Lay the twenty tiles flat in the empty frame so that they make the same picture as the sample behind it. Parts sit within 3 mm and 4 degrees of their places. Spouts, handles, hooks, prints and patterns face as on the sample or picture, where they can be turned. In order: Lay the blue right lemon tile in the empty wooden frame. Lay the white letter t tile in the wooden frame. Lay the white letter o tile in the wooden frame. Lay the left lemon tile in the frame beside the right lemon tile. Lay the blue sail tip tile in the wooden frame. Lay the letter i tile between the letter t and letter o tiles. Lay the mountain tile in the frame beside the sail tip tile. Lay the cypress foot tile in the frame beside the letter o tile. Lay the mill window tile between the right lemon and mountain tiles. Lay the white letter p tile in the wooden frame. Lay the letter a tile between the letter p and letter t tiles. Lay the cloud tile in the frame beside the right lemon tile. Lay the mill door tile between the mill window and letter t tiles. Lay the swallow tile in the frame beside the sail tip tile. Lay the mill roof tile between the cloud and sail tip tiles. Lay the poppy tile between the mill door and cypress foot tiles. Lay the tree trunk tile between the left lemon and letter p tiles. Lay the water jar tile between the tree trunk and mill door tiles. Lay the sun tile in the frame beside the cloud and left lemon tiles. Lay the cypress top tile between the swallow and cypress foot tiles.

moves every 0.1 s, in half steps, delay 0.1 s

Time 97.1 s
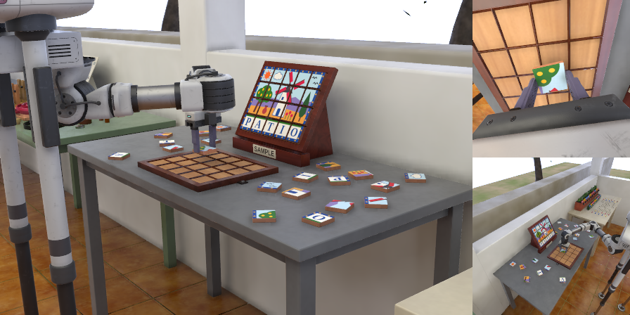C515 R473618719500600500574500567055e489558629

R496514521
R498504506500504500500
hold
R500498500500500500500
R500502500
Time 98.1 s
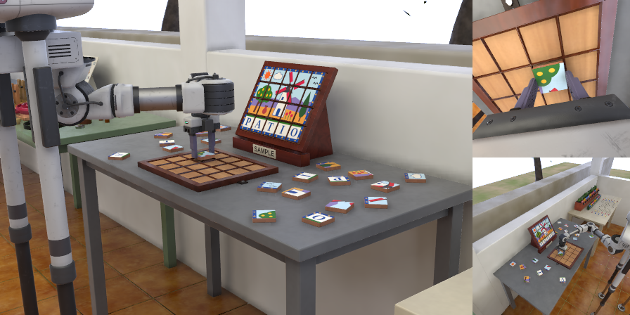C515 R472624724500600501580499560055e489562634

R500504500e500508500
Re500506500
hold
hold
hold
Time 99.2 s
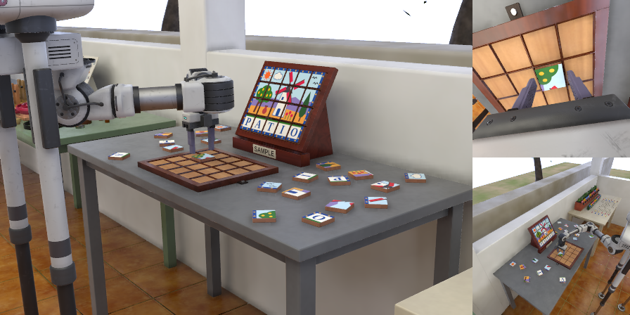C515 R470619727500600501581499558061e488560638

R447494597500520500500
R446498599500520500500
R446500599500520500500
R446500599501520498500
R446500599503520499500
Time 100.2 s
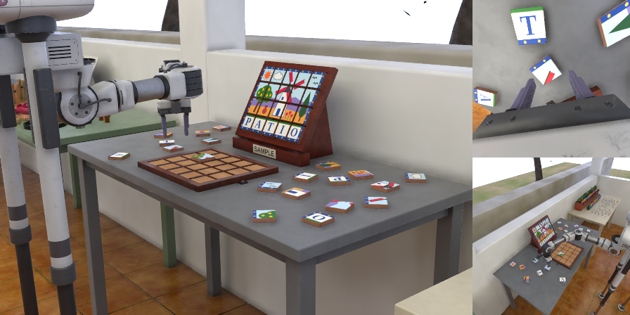C515 R442618777500600499596500527065e463559688

R457524582503516499500
R472532558501512498500
R483532534
R495522516503502499500
hold
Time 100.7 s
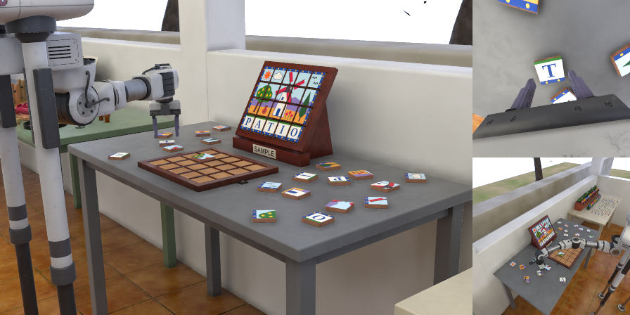C515 R432624794501600500599499515065e441562704

hold
R500500500500500500500
hold
hold
R500510500500502500500
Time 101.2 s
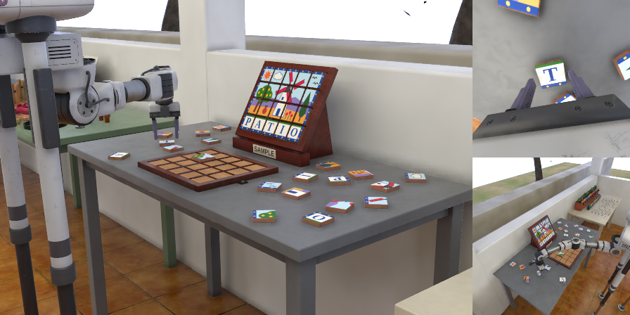C515 R432624795501600501599499515065e441563704

R502520501
R502522501500502500500
R500516500
hold
R500502500
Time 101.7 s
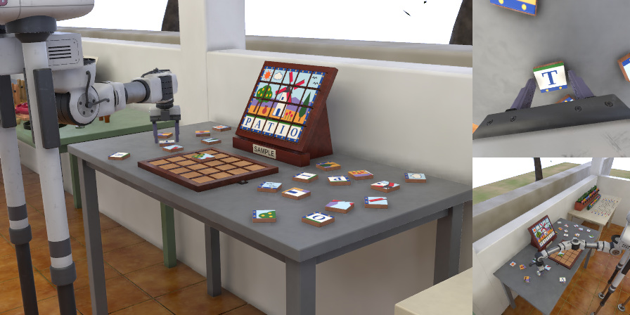C515 R433628795501600501599499514065e441565704

hold
R500500500500500500485
hold
hold
hold
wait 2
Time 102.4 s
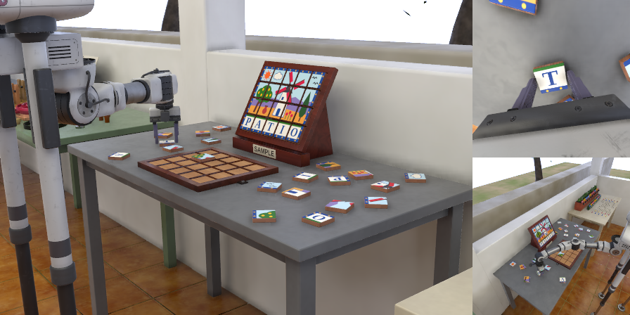C515 R433628795501600501599499514055e441565704

hold
R500500500500500500494
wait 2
R500476500
R502452494500502500500
R507438467500510500500
R514444433500520500500
R523462405500528500500e605484425
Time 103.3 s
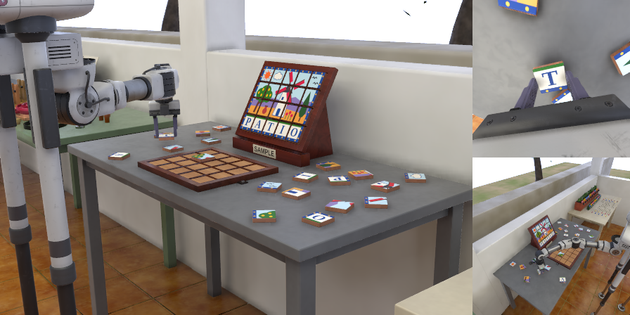C515 R433620791501600501600499509055e450559699

R524480392499532502500
R523492386499534502500
R524500385499534502500
R524500385497534501500
R524500385497534501500
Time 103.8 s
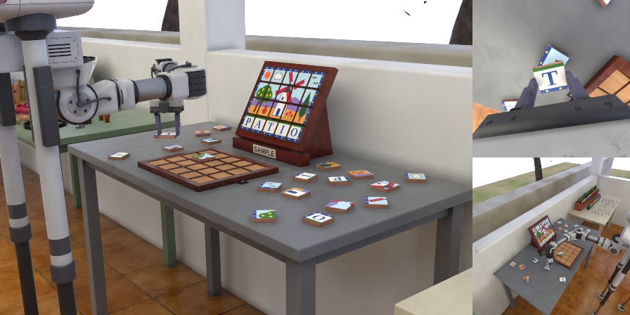C515 R439616766501600501599499484055e470558680

R524500385500534500500
R524500385500534500500
R524500385499534502500
R524500385497534501500
R524500385499534502500
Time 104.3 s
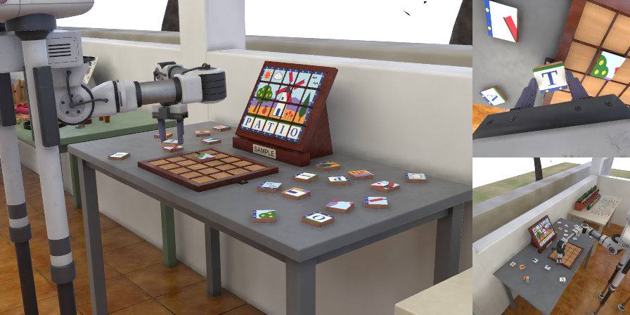C515 R446616735501600501588500453055e486557649

R524498385499534502500
R524500385499534502500
R524502387498534499500
R523506394498532499500
R519512403500528500500
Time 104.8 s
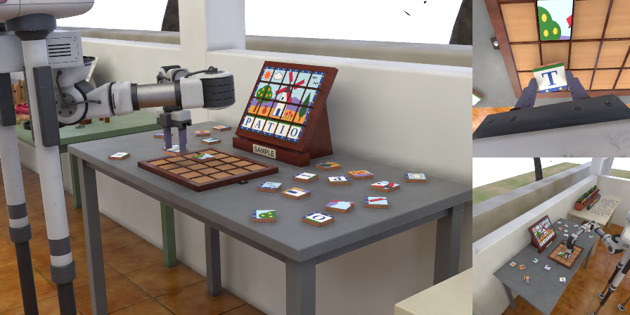C515 R453616706501600500571499429055e489556620

R514518426499522502500e492516416
R510522452499514502500
R505514477
hold
R500500500
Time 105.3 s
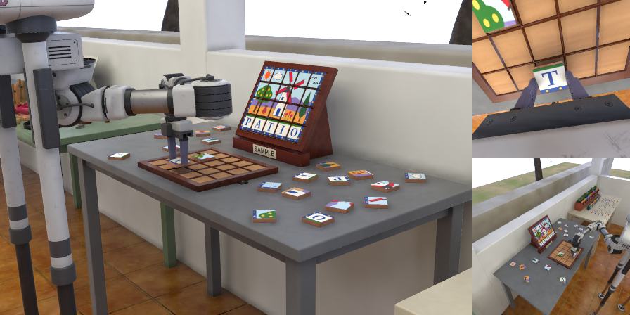C515 R456620692500600500560500420055e488559607

hold
R500502500
R501512498
R503524499
R503526499
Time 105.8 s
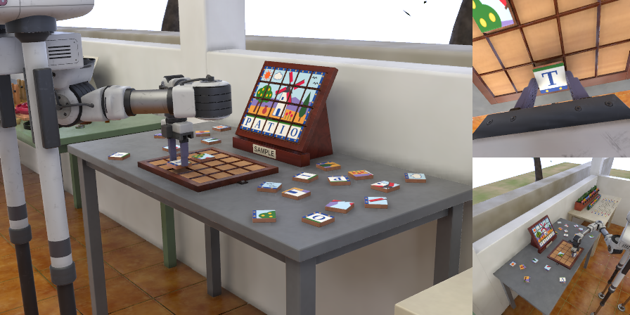C515 R456623692500600500561500420055e488560607

R500518500500502500510
R500508500500502500507
hold
R500502500
hold
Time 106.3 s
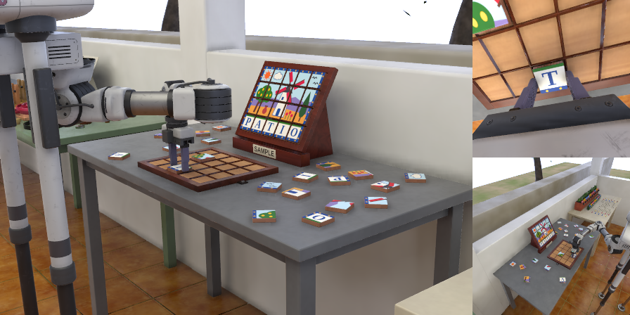C515 R456625692500600500560500420065e488561607

hold
hold
hold
R505480496
R511460486500504500503
R534460462500516500500
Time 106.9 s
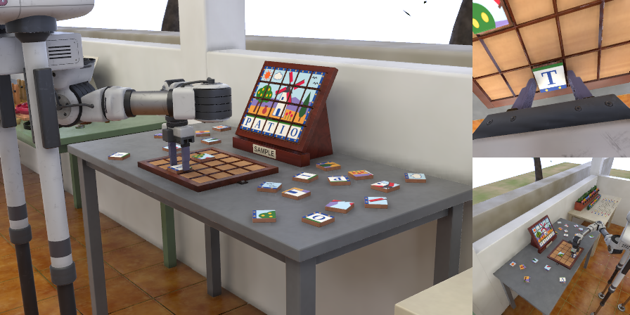C515 R456623692500600500560500420062e488561607

R554474437500526500500
R568488423500530500500
R570494417500532500500
R574498414498534499500e455504407
R576500415498534499500
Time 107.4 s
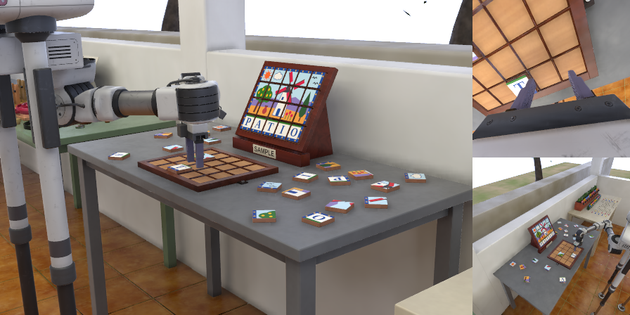C515 R471618675500600500539500408065e481557587

R576500415500534500500
R574500414500534500500
R574500414498534499500
R576500415498534499500
R576500415500534500500
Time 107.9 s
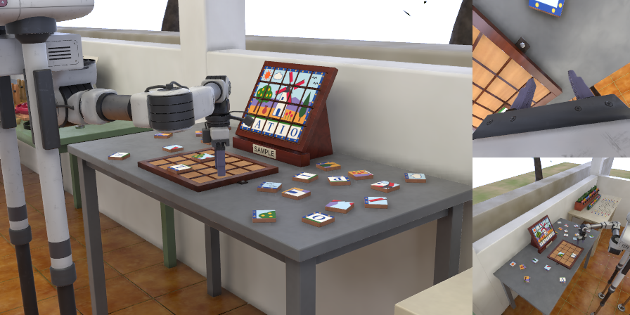C515 R491618653500600499510499401065e469557567

R574500414500534500500
R574500414500534500500
R576500415498534499500e472506473
R576500415498534499500
R574500417498534499500
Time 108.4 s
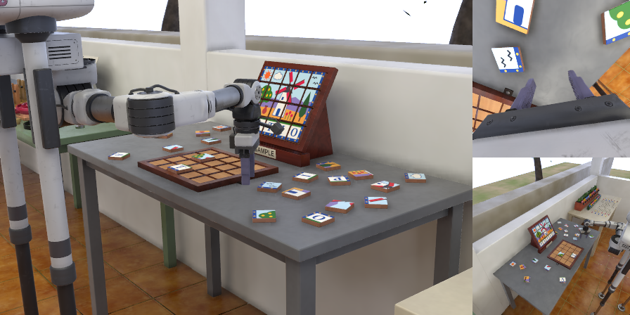C515 R510618631500600500480500402065e459558557

R573500416500534500500
R573500416500534500500
R574500414500534500500
R576500415498534499500
R576500415498534499500
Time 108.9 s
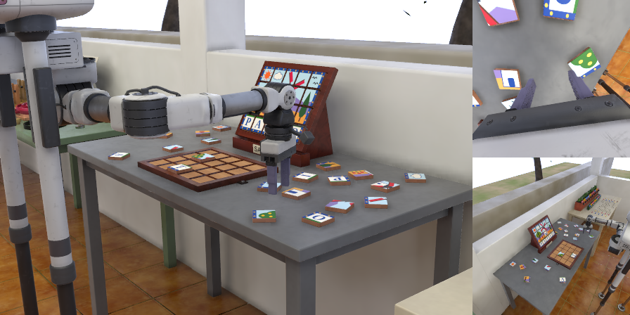C515 R529618610499600500451499413065e457558555

R574504417498532499500
R568514423499530497500
R562524433499528497500
R545530453500520500500
R527532472500512500500
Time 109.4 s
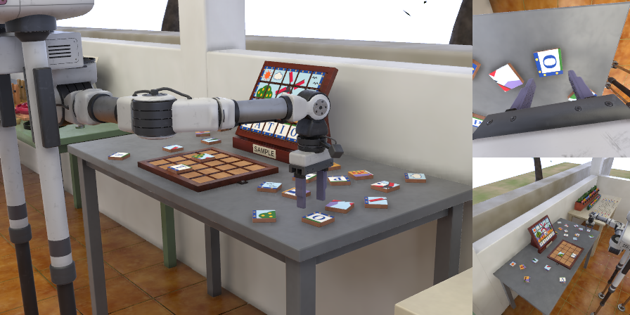C515 R547621590500600500430499429065e461559559

R512522489
hold
hold
hold
R499510502500502500500
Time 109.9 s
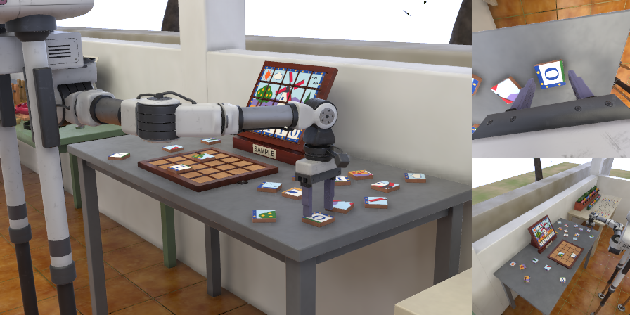C515 R549625588500600500427499431065e463561560

R499520502
R499524502500502500500
R502518501
hold
hold
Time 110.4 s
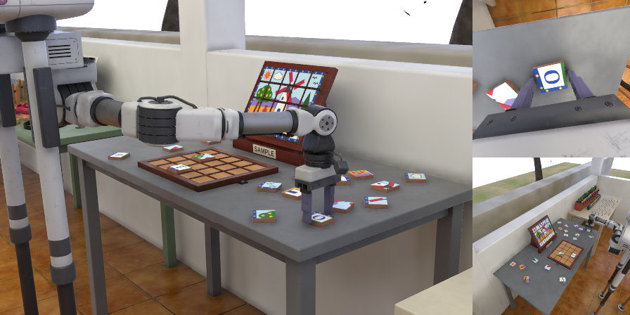C515 R549629588500600500427499432065e463563560

hold
R500500500500500500486
hold
hold
hold
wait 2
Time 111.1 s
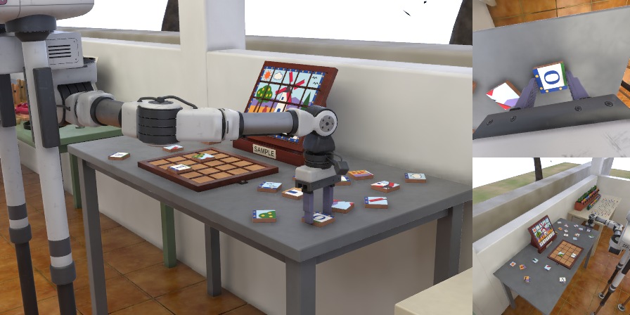C515 R549629588500600500427499432055e463563561

R500500500500500500495
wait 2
R498476499e498494496
R495452504500496500500e498486496
R483442520500484500500e489476491
R466448538500470500500
R455466547500462500500
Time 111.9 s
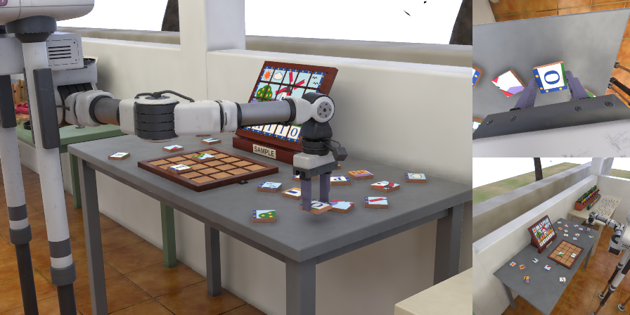C515 R546619592500600499434499425055e461559559

R454478549500460500500
R453490551500460500500
R454494549500460500500
R454498549500460500500
R454500549501460503500
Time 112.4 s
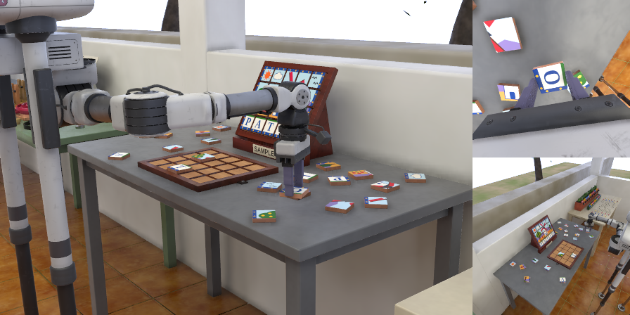C515 R534616605501600499464499407055e457557555

R454500549501460503500
R456498550500460500500
R456498550500460500500
R454500549500460500500
R454500549500460500500
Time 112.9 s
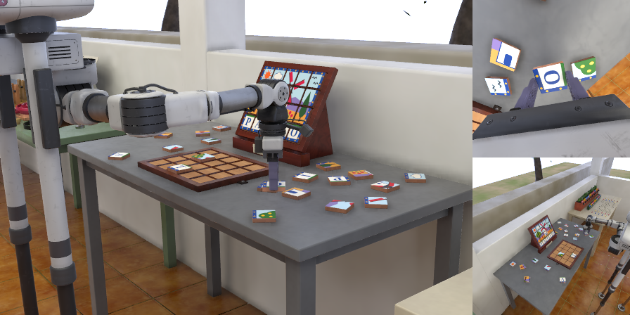C515 R523616616500600499496499400055e456557554

R454500549500460500500
R456498550502460501500e505510503
R456500550502460501500
R454500549500460500500
R454500549499460502500
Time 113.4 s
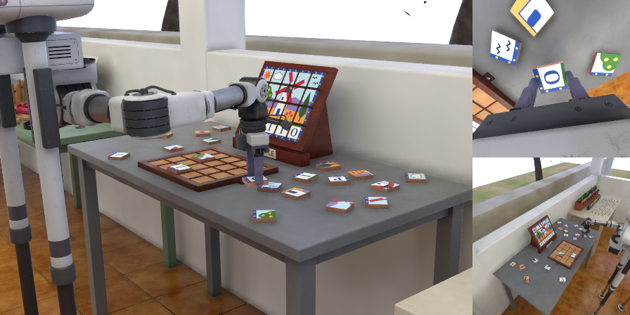C515 R510616630501600500535499406055e458558555

R454500549499462502500
R454500549500462500500
R454500549500460500500
R456498550502460501500
R456498550502460501500
